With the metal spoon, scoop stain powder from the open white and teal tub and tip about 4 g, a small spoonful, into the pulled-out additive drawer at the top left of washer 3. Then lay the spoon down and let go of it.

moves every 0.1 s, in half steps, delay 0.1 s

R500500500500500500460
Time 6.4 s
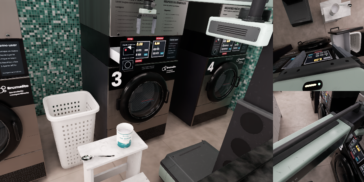C526 R520550583500600500415500448110e542483572

R494500494500492500460
R483500485502480501460
R469500474502464501460
R457500463502448501460
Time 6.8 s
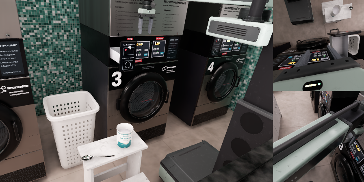C526 R516550580499600501424500435070e539483569

R452500455503440502460
R452500452503440502465
R453500453502442504500
R453500451502440504500
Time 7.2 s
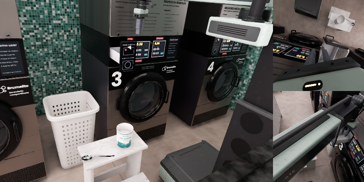C526 R505550570497600502461501408027e531483559

R454500449503440502500
R456500448503440502500
R458500446503440502500
R457498444503440502500
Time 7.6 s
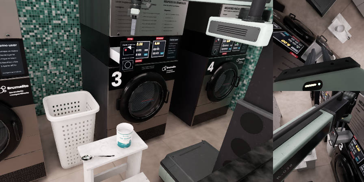C526 R496550558494600503506504400027e523483549

R458498442506440501500
R461498441506440501500
R462498440503442502500
R463498438503440502500
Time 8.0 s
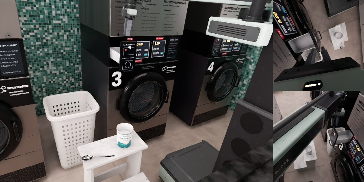C526 R487550545492600505550508414027e517483537

R464498436506440501500
R464498436506440501500
R466498435506440501500
R469498432506440501500
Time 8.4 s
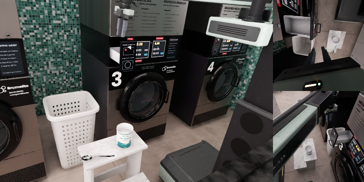C526 R479550531489599505583512446027e511483525

R470498430506440501500
R471498431506440501500
R472498430506440501500
R475498429508442502500
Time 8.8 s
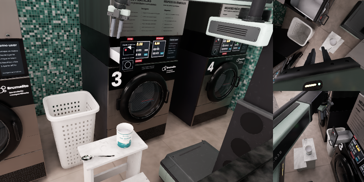C526 R472549515486599504598515490027e507483512

R476498427508442502500
R477498426508440502500
R477498426508440502500
R480498425509440501500
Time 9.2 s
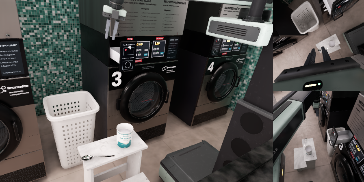C526 R467549498482598504592515536027e504483498

R484498422509440501500
R485498421508440502500
R486498422510442503500
R487498420510442503500
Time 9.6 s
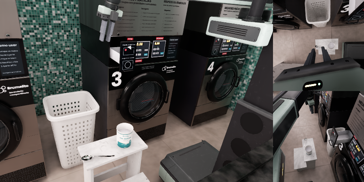C526 R464549481479598503566512574027e502483484

R490498419510440503500
R493498419510440503500
R494498417510440503500
R496498418511442504500
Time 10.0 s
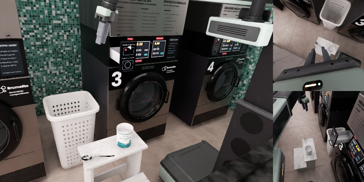C526 R462548463476597501526506596027e502483469

R497498428510450503500
R501498444508460502500
R501498468503476502500
R500498488
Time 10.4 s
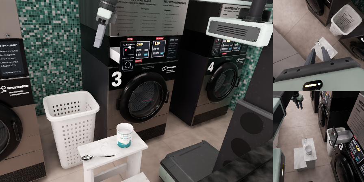C526 R462548450474597499496500600027e503483459

hold
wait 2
R500502500
R500508500e497508501
R500516500e497516501
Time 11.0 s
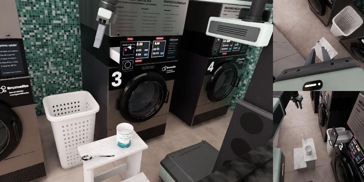C526 R462548450474597499496500600027e503484459

R499524502e499524502
R499530502e499530502
R500536500e500536500
R500542500e498540499
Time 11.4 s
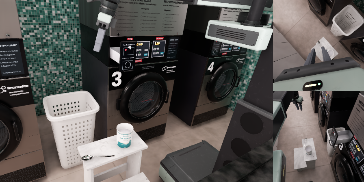C526 R462554450474597499496500600027e503490459

R500546500e496542500
R500552500e494544499
R500554500500498500500e493542500
R500556500e493542500
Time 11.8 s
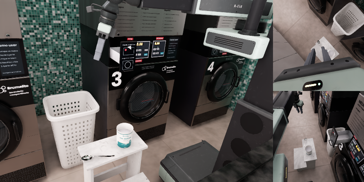C526 R462564450475597499496500600027e502500459

R500554500e498542499
R500554500e498542499
R500552500e500542500
R500554500e498542499
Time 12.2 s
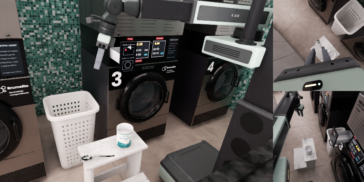C526 R462574450475597499495500600027e502510459

R500554500e498542499
R500554500e498542499
R502554501e498542499
R502556501e498542499
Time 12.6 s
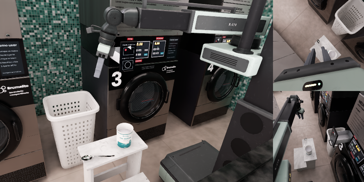C526 R462584450475597499495500600027e502520459

R500556500e497544498
R498554499e498544499
R500554500e498542499
R500554500e498542499
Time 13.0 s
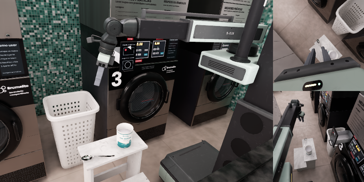C526 R462594450475597499495500600027e502530459

R500556500e498544499
R500556500e498542499
R500552500e500544500
R500554500e500544500
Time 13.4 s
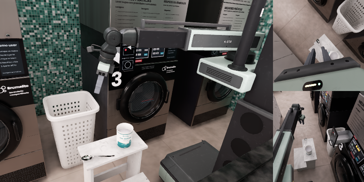C526 R462604450475597499495500600027e502540459

R500554500e500544500
R500552500e498542499
R502556501e498542499
R500554500e498542499
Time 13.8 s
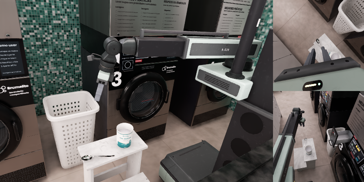C526 R462614450475597499495500600027e502550459

R500552500e498542499
R500554500e498542499
R500554500e498542499
R500552500e498542499
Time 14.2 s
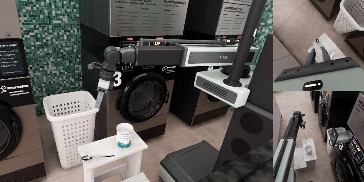C526 R462624450475597499495500600027e502560459

R500554500e498542499
R500552500e498542499
R500554500e498542499
R500554500e498542499
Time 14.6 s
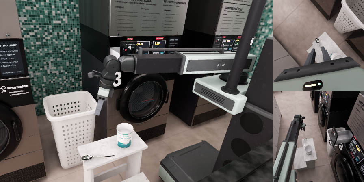C526 R462634450475597499495500600027e502570459

R500552500e500542500
R500546500e504542500
R500538500e507540500
R500530500e503530499
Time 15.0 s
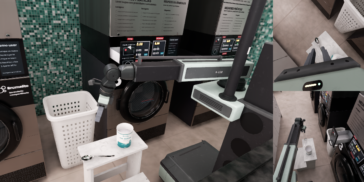C526 R462644450474597499495500600027e503580459

R500518500e500520500
R500510500e500510500
hold
hold
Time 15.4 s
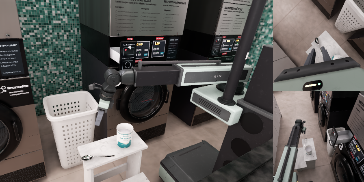C526 R462648450474597498495500600027e503583459

hold
R500502500
R500510500e500510500
R500518500e500520500
R500528500e500530500
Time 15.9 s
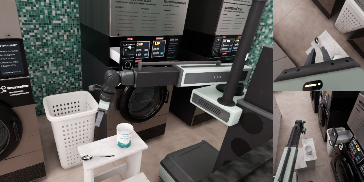C526 R462650450474597499495500600027e503585459

R500540500e498538499
R500550500e496542500
R500556500e493544500
R499556502e494542499
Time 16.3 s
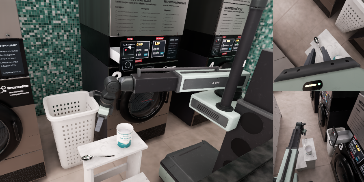C526 R462659450475597499495500600027e502594459

R500556500e497544501
R502554501e500542500
R502552501e500542500
R500554500e498542499
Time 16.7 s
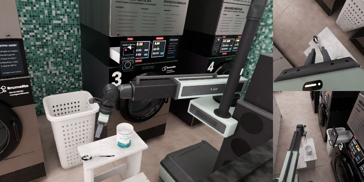C526 R462669450475597499495500600027e502604459

R500554500e497544498
R500554500e498544499
R500554500e498544499
R500556500e497544498
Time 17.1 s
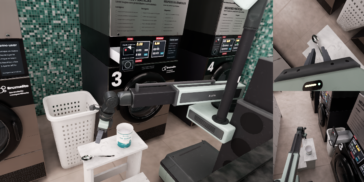C526 R462679450475597499495500600027e502614459

R500556500e498544499
R500554500e498542499
R500552500e500542500
R500554500e498544499
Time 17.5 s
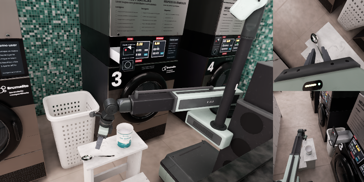C526 R462689450475597499495500600027e502624459

R500550500e500542500
R500544500e504544500
R500530500e505532499
R500514500e501514498
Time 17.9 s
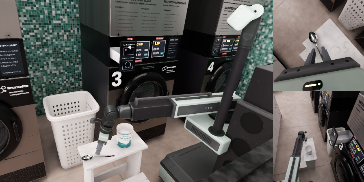C526 R462698450474597499495500600027e503633459

hold
hold
hold
hold
R510500499
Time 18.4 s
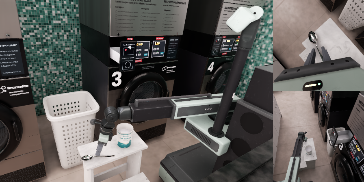C526 R462698450474597499495500600027e503634459

R518500497
hold
R503500499
hold
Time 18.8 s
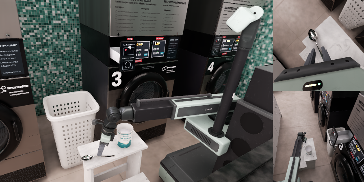C526 R464698450474597499495500600027e505634459

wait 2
R500504500
R500518500e499518497
R500532500e499532497
R500538500e498538499
R500532500e498534499
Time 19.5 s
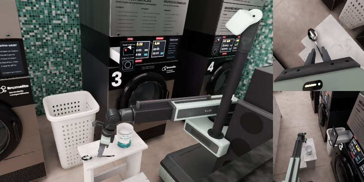C526 R464703449474597499495500600027e505640459

R500518500e498518499
hold
hold
hold
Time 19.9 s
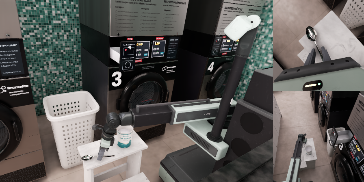C526 R464707449474597499495500600027e505642459

R501500503500502500474
hold
hold
hold
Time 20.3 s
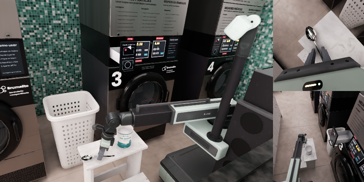C526 R464707450474597499496500600027e505642459

hold
hold
hold
hold
R500500500500500500525
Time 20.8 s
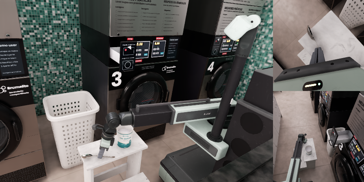C526 R464707450475597499496500600002e505642459

hold
hold
hold
hold
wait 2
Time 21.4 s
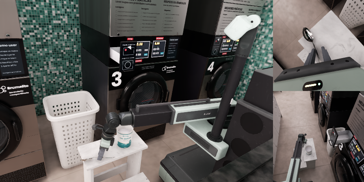C526 R464707450474597499496500600027e505642459

hold
R499500495
R499500490500500500474
hold
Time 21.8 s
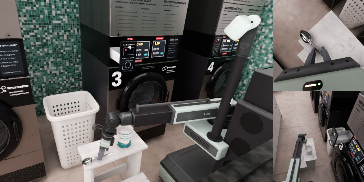C526 R464707449474597499496500600027e505642458

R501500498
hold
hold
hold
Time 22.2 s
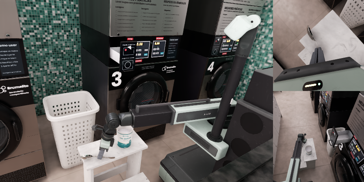C526 R464707448475597499496500600002e505642458

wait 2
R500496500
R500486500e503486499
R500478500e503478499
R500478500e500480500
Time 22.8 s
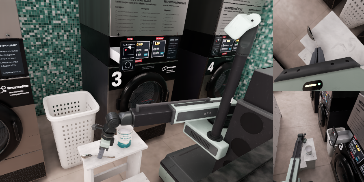C526 R464704448474597499496500600002e505639458

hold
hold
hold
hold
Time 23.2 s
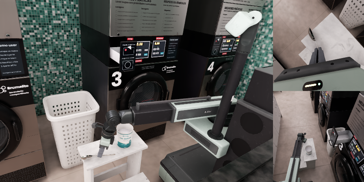C526 R464703448474597499496500600004e505638458

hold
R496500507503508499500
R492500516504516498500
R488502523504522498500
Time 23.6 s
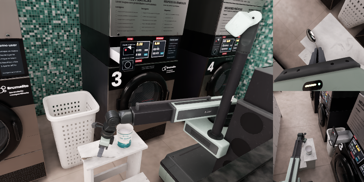C526 R464703450475597502502499600004e504638458

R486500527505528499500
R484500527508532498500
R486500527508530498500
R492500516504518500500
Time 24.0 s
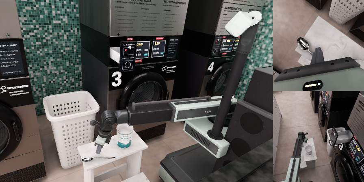C526 R460703456478597512524494597000e498638457

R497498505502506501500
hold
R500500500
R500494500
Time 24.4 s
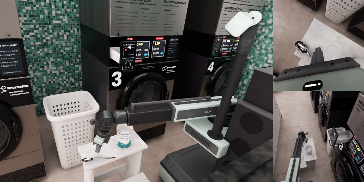C526 R460703457478597513527493596000e498638457

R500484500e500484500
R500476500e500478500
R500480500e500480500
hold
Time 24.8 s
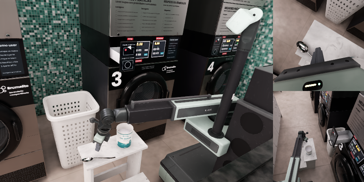C526 R460699457478597513527493596000e498634457

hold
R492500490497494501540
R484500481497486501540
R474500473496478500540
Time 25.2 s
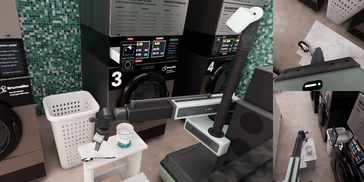C526 R458699455477597511522494597010e497634456

R468502467495472501540
R465500465495472501519
R468498464495472501500
R472498469493476503500
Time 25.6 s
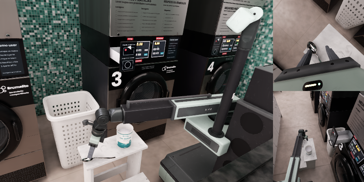C526 R451699447476597502501498600058e491634454

R478498478496482502500
R488498488
R496500495499498502500
hold
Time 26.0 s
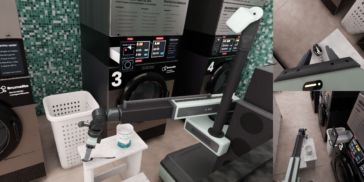C526 R448699444474597498492500600058e489634454

hold
hold
R504498493
R507498488500498500500
hold
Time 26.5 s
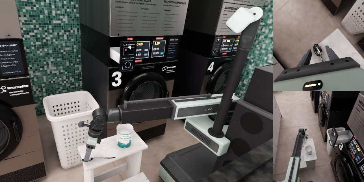C526 R449699443474597498492500600058e490634453

R501500498
hold
hold
R500506500
R500518500e499518502
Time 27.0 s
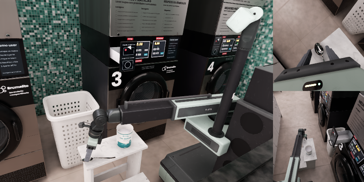C526 R449699442474597498492500600058e490635453

R500532500e499532502
R500536500e500536500
R500530500e500530500
R500516500e500516500
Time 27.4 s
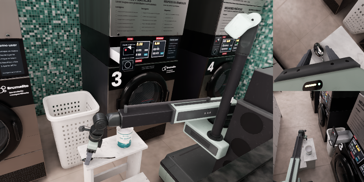C526 R449706442474597498492500600058e490641452

hold
hold
R502498501500500500497
hold
hold
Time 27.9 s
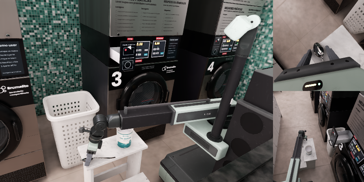C526 R449707442474597498492500600058e490642453

hold
R500500500500500500497
hold
R500500500500500500497
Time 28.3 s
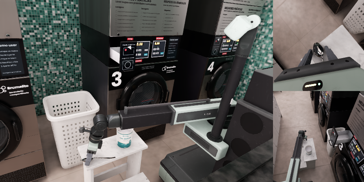C526 R449707442474597498492500600052e490642453

hold
R500500500500500500497
hold
R500500500500500500497
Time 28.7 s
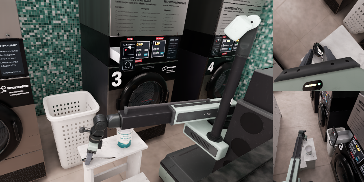C526 R449707442474597498492500600046e490642453

hold
R500500500500500500497
hold
R500500500500500500497
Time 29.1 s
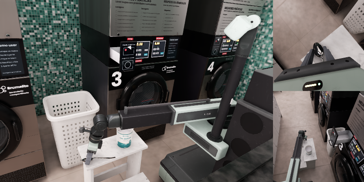C526 R449707442474597498492500600039e490642453

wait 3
R493500512500508500500
R487500525500516500500
R483500536500524500500
R479500543500530500500
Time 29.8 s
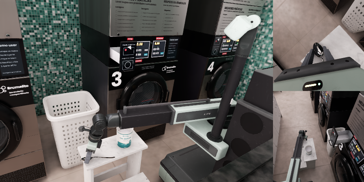C526 R447707446474597500500500600039e488642455

R477500547500530500500
R479500546500530500500
R483500539500526500500
R487500529500520500500
